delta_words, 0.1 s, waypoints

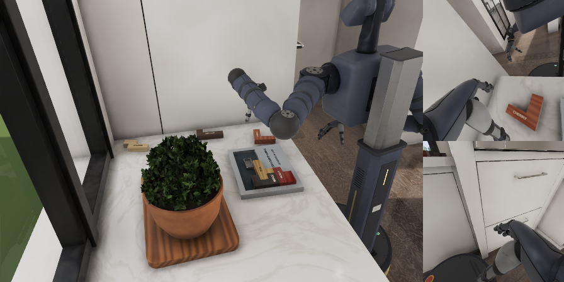R 576 938 1441, -32 81 -49, -83 1 56, 96, tips 15 -12 123, 21 106 124, 4 106 125, -13 107 122, -28 104 102. L 147 648 1236, 0 100 0, -61 0 -79, 96, tips 15 12 123, 23 -106 124, 6 -107 125, -10 -40 66, -22 -40 59. Base. Camera 1649, -3 53 85, 100 6 0

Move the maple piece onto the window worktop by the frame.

R near 1 tipaway 0r500500500 L right 1 tipaway 0t500500500i500500500m500500501r500500500l501500499 B514500521
